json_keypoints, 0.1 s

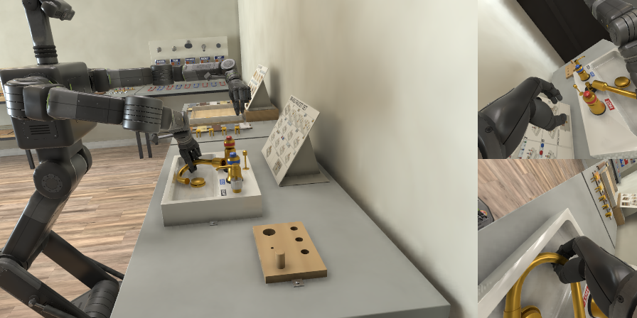R 421 54 50, 27 -16 -95, -8 98 -19, 0, tips 17 50 119, 23 55 123, 5 44 117, -10 43 56, -22 42 51. L 620 126 252, 5 -34 -94, -16 93 -34, 29, tips 15 -25 125, 23 -69 125, 7 -69 125, -10 -40 66, -21 -39 60. Base. Camera 507 -1207 519, 7 94 -33, 99 -10 -6
{"right": {"points": [389.0, 73.1, 163.9, 422.3, 44.1, 51.8, 420.6, 63.7, 48.1], "thumb": [16.5, 49.7, 118.8], "index": [23.5, 55.1, 123.5], "middle": [5.2, 44.4, 117.3], "ring": [-10.2, 43.1, 56.3], "little": [-21.8, 41.5, 51.2]}, "left": {"points": [614.0, 166.2, 364.3, 616.4, 148.4, 243.1, 624.3, 102.9, 260.0], "thumb": [14.8, -24.9, 124.7], "index": [23.5, -68.9, 125.2], "middle": [6.6, -69.3, 125.3], "ring": [-9.7, -39.7, 65.6], "little": [-21.5, -38.9, 59.8]}, "base": [0.0, 0.0, 0.000]}

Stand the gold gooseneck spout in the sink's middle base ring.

{"right": {"points": [388.9, 73.1, 164.9, 422.2, 44.2, 52.9, 420.5, 63.8, 49.1], "thumb": [21.5, 83.8, 94.0], "index": [17.5, 27.4, 107.7], "middle": [4.3, 32.4, 109.0], "ring": [-10.7, 43.3, 56.1], "little": [-21.0, 40.9, 52.1]}, "left": {"points": [614.0, 166.1, 364.3, 616.4, 148.2, 243.1, 624.3, 102.8, 259.9], "thumb": [15.0, -24.9, 124.8], "index": [23.4, -68.3, 125.2], "middle": [6.6, -68.6, 125.2], "ring": [-9.8, -40.6, 64.9], "little": [-21.3, -38.9, 59.9]}}
